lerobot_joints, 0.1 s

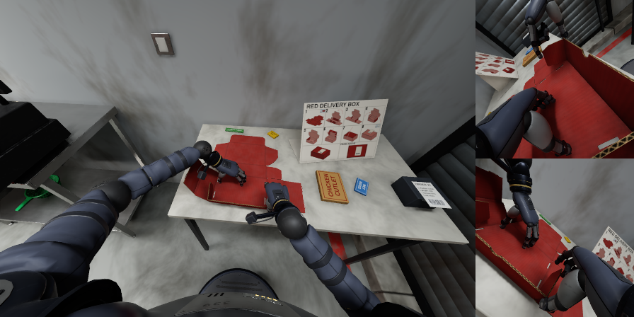R joints -2 22 -38 129 -17 -72 40, 428 -94 76, 29 3 -96, 95 10 29, 51, tips 15 2 125, 15 92 126, 6 44 74, -10 40 66, -21 39 60. L joints 51 27 -67 74 88 -61 -61, 528 63 16, 2 -1 -100, 4 100 -1, 90, tips 15 4 124, 21 -98 126, 2 -104 125, -12 -98 121, -27 -96 107. Torso joints 738. Base. Camera 122 5 648, 66 4 -75, 6 -100 0
{"right_j1.pos": -1.5, "right_j2.pos": 21.9, "right_j3.pos": -38.2, "right_j4.pos": 129.3, "right_j5.pos": -17.0, "right_j6.pos": -71.7, "right_j7.pos": 40.3, "right_grip.pos": 53, "right_thumb_x.pos": 14.8, "right_thumb_y.pos": 1.5, "right_thumb_z.pos": 124.7, "right_index_x.pos": 15.4, "right_index_y.pos": 91.5, "right_index_z.pos": 125.7, "right_middle_x.pos": 5.9, "right_middle_y.pos": 43.7, "right_middle_z.pos": 74.5, "right_ring_x.pos": -9.6, "right_ring_y.pos": 40.1, "right_ring_z.pos": 66.2, "right_little_x.pos": -21.4, "right_little_y.pos": 39.3, "right_little_z.pos": 59.6, "left_j1.pos": 51.0, "left_j2.pos": 27.4, "left_j3.pos": -67.1, "left_j4.pos": 74.4, "left_j5.pos": 88.5, "left_j6.pos": -60.9, "left_j7.pos": -61.0, "left_grip.pos": 93, "left_thumb_x.pos": 15.0, "left_thumb_y.pos": 4.0, "left_thumb_z.pos": 124.5, "left_index_x.pos": 20.8, "left_index_y.pos": -97.6, "left_index_z.pos": 125.6, "left_middle_x.pos": 2.5, "left_middle_y.pos": -103.9, "left_middle_z.pos": 124.9, "left_ring_x.pos": -12.2, "left_ring_y.pos": -97.6, "left_ring_z.pos": 121.5, "left_little_x.pos": -27.1, "left_little_y.pos": -95.8, "left_little_z.pos": 106.6, "t1.pos": 738.2, "forward.pos": 0.0, "left.pos": 0.0, "turn_left.pos": 0.0}

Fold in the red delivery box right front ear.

{"right_j1.pos": 1.1, "right_j2.pos": 18.1, "right_j3.pos": -39.7, "right_j4.pos": 126.4, "right_j5.pos": -17.9, "right_j6.pos": -73.3, "right_j7.pos": 39.5, "right_grip.pos": 53, "right_thumb_x.pos": 14.8, "right_thumb_y.pos": 1.9, "right_thumb_z.pos": 124.7, "right_index_x.pos": 15.4, "right_index_y.pos": 91.7, "right_index_z.pos": 125.7, "right_middle_x.pos": 5.9, "right_middle_y.pos": 43.7, "right_middle_z.pos": 74.6, "right_ring_x.pos": -9.6, "right_ring_y.pos": 40.1, "right_ring_z.pos": 66.3, "right_little_x.pos": -21.2, "right_little_y.pos": 38.8, "right_little_z.pos": 58.9, "left_j1.pos": 50.6, "left_j2.pos": 25.9, "left_j3.pos": -68.1, "left_j4.pos": 71.4, "left_j5.pos": 87.9, "left_j6.pos": -61.1, "left_j7.pos": -62.2, "left_grip.pos": 79, "left_thumb_x.pos": 15.0, "left_thumb_y.pos": -5.0, "left_thumb_z.pos": 126.5, "left_index_x.pos": 20.8, "left_index_y.pos": -93.6, "left_index_z.pos": 126.6, "left_middle_x.pos": 3.5, "left_middle_y.pos": -98.9, "left_middle_z.pos": 125.9, "left_ring_x.pos": -12.2, "left_ring_y.pos": -97.4, "left_ring_z.pos": 121.5, "left_little_x.pos": -27.7, "left_little_y.pos": -98.0, "left_little_z.pos": 105.1, "t1.pos": 737.1, "forward.pos": 0.0, "left.pos": 0.0, "turn_left.pos": 0.0}
